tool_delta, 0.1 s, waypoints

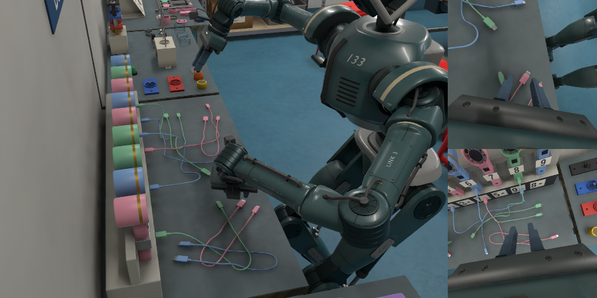R -89 571 1286, -50 86 -11, -22 0 98, 23. L 29 734 858, 8 86 51, 99 0 -14, 35. Base. Camera 791, 0 57 82, 100 1 0

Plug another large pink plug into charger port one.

R500500500501501499500 L506507505494500509500 B500500500
